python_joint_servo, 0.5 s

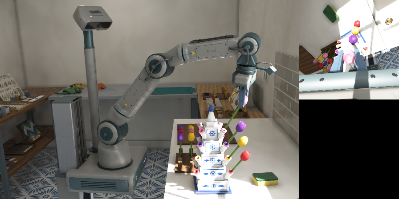R joints 13 34 -5 49 13 103 8, 612 -109 1317, -6 20 -98, -39 -91 -16, 24. Torso joints 610. Base. Camera 477 -1297 1608, -18 96 -23, 98 17 -4
arm.servo_j([0.225, 0.589, -0.086, 0.862, 0.231, 1.802, 0.135])
arm.gripper.move(0.024)
torso.move(0.610)
base.move(0.000, 0.000, 0.000)

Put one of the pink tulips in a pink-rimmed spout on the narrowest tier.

arm.servo_j([0.219, 0.568, -0.086, 0.927, 0.226, 1.765, 0.132])
arm.gripper.move(0.021)
